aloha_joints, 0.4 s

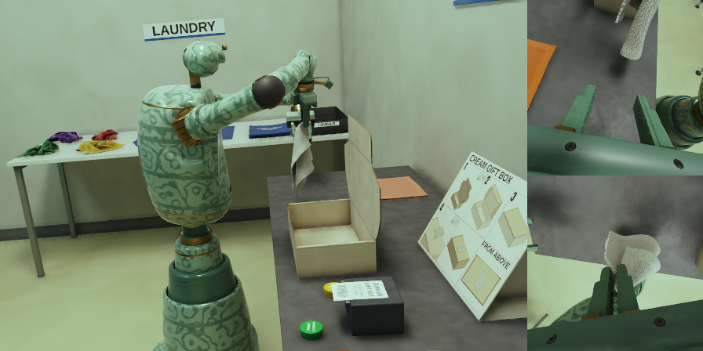R joints 121 36 -92 103 149 -102 85, 440 -96 315, 0 25 -97, 26 -93 -24, 6. L joints 88 57 -79 111 138 -69 -26, 448 123 212, -2 -74 -68, -100 1 1, 48. Torso joints 337. Base. Camera 269 -1857 638, 1 96 -27, 100 -3 -8
[1.530, 0.998, -1.377, 1.936, 2.401, -1.204, -0.460, 0.44, 2.116, 0.628, -1.599, 1.796, 2.606, -1.780, 1.480, 0.06, 0.337, 0.000, 0.000, 0.000]

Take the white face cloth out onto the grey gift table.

[1.520, 0.971, -1.375, 1.972, 2.354, -1.149, -0.424, 0.39, 2.084, 0.629, -1.556, 1.798, 2.596, -1.811, 1.340, 0.07, 0.337, 0.000, 0.000, 0.000]
